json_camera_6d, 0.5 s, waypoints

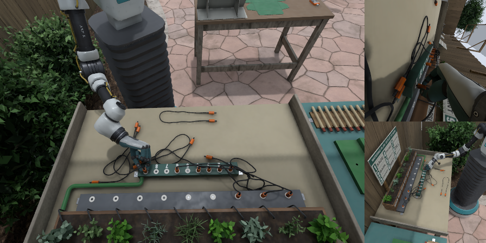R -149 181 734, 21 98 -5, 98 -21 5, 1, tips 14 36 124, 16 59 126, 7 45 63, -10 43 56, -22 42 51. Base. Camera 758, -4 -56 -83
{"arm": {"position": [-0.149, 0.181, 0.734], "rotation": [-0.041, 0.060, 0.997, 0.976, -0.211, 0.053], "gripper": 0.001, "thumb": [0.014, 0.036, 0.124], "index": [0.016, 0.059, 0.126], "middle": [0.007, 0.045, 0.063], "ring": [-0.010, 0.043, 0.056], "little": [-0.022, 0.042, 0.051]}, "base": [0.000, 0.000, 0.000]}

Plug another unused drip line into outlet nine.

{"arm": {"position": [-0.154, 0.188, 0.747], "rotation": [-0.046, 0.051, 0.998, 0.976, -0.209, 0.056], "gripper": 0.001, "thumb": [0.021, 0.064, 0.112], "index": [0.022, 0.029, 0.112], "middle": [0.007, 0.045, 0.063], "ring": [-0.010, 0.043, 0.057], "little": [-0.022, 0.042, 0.051]}, "base": [0.000, 0.000, 0.000]}
